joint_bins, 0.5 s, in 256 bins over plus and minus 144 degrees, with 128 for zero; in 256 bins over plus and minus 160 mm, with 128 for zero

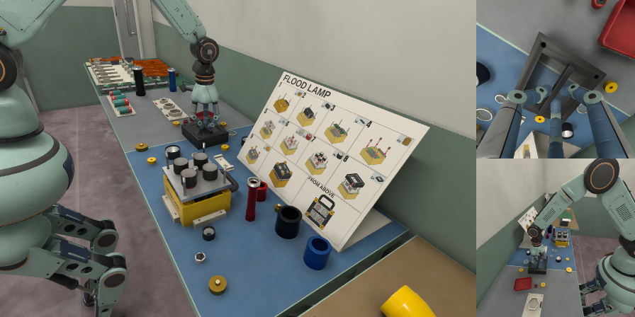R joints 4 33 100 2 38 -8, 487 -37 54, 0 1 -100, 100 4 0, 15, tips 0 -15 147, 13 8 147, -14 8 147. Torso joints 255. Base. Camera 124 -820 459, 46 71 -53, 85 -52 5

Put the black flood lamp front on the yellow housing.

128 128 128 128 128 128 0 128 130 127 127 128 126 135 124 126 128 128 128 128
